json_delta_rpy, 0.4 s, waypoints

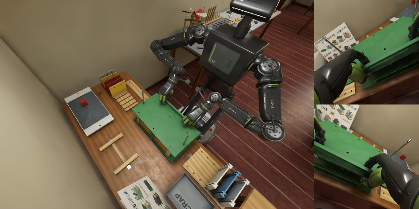R 417 -108 158, 13 18 -97, 99 -1 13, 30, tips 15 24 124, 24 69 125, 6 69 125, -10 40 66, -21 39 59. L 418 82 159, 13 -18 -98, -99 0 -13, 31, tips 15 -24 124, 24 -69 125, 6 -70 126, -10 -40 66, -22 -39 60. Base. Camera 860 268 939, -40 -42 -82, -76 65 4

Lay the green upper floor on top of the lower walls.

{"right": {"position": {"x": -1.6, "y": -2.2, "z": 20.2}, "rotation": {"roll": 0.0, "pitch": 0.1, "yaw": 0.0}, "thumb": {"thumb_x": 0.1, "thumb_y": -0.1, "thumb_z": 0.0}, "index": {"index_x": 0.0, "index_y": -0.1, "index_z": 0.0}, "middle": {"middle_x": 0.0, "middle_y": 0.3, "middle_z": 0.4}, "ring": {"ring_x": 0.0, "ring_y": 0.1, "ring_z": -0.1}, "little": {"little_x": -0.6, "little_y": -0.1, "little_z": -0.6}}, "left": {"position": {"x": -1.6, "y": 3.0, "z": 20.4}, "thumb": {"thumb_x": -0.1, "thumb_y": 0.4, "thumb_z": 0.0}, "index": {"index_x": -0.4, "index_y": 0.3, "index_z": 0.7}, "middle": {"middle_x": -0.6, "middle_y": -0.3, "middle_z": -0.1}, "ring": {"ring_x": -0.1, "ring_y": -0.1, "ring_z": -0.8}, "little": {"little_x": 0.2, "little_y": 0.0, "little_z": 0.1}}}
